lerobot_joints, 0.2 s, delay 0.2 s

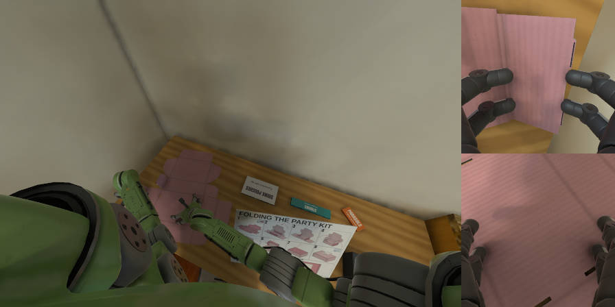R joints -67 -18 54 42 4 -45 113, 309 282 26, 33 56 -76, 86 -51 1, 126, tips 18 -74 147, 18 74 147, -18 74 147, -18 -73 147. L joints 49 -22 53 60 9 -87 -112, 314 573 45, 0 40 -91, 1 91 40, 51, tips 18 35 132, 18 -33 132, -18 -33 132, -18 34 132. Torso joints 801. Base. Camera 101 13 839, 59 10 -80, 16 -99 0
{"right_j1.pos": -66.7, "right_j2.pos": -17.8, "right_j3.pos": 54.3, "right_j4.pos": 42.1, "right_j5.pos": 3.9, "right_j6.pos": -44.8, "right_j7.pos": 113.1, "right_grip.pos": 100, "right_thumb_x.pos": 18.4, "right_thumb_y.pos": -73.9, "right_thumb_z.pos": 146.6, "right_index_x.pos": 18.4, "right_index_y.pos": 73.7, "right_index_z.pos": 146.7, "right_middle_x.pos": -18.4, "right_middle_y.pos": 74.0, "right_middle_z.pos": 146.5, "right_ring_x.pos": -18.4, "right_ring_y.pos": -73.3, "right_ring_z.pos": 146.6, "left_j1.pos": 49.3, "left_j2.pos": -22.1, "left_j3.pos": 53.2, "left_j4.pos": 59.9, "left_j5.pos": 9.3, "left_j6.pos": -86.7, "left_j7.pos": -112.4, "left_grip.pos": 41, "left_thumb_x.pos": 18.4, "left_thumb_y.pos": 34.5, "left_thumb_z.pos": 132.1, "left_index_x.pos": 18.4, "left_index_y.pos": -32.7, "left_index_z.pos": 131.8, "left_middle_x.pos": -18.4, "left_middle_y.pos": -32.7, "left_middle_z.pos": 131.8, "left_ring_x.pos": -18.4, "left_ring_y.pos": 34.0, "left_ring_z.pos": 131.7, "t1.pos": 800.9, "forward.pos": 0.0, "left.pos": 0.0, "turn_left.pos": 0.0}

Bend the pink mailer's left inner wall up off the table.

{"right_j1.pos": -66.6, "right_j2.pos": -16.9, "right_j3.pos": 53.0, "right_j4.pos": 41.1, "right_j5.pos": 3.5, "right_j6.pos": -43.6, "right_j7.pos": 113.2, "right_grip.pos": 100, "right_thumb_x.pos": 18.4, "right_thumb_y.pos": -73.8, "right_thumb_z.pos": 146.7, "right_index_x.pos": 18.4, "right_index_y.pos": 73.6, "right_index_z.pos": 146.7, "right_middle_x.pos": -18.4, "right_middle_y.pos": 62.8, "right_middle_z.pos": 150.7, "right_ring_x.pos": -18.4, "right_ring_y.pos": -64.4, "right_ring_z.pos": 150.5, "left_j1.pos": 50.4, "left_j2.pos": -22.4, "left_j3.pos": 56.7, "left_j4.pos": 59.6, "left_j5.pos": 15.0, "left_j6.pos": -93.5, "left_j7.pos": -112.2, "left_grip.pos": 33, "left_thumb_x.pos": 18.4, "left_thumb_y.pos": 24.5, "left_thumb_z.pos": 129.1, "left_index_x.pos": 18.4, "left_index_y.pos": -33.6, "left_index_z.pos": 131.7, "left_middle_x.pos": -18.4, "left_middle_y.pos": -33.6, "left_middle_z.pos": 131.7, "left_ring_x.pos": -18.4, "left_ring_y.pos": 26.7, "left_ring_z.pos": 129.4, "t1.pos": 800.0, "forward.pos": 0.0, "left.pos": -0.1, "turn_left.pos": 0.0}
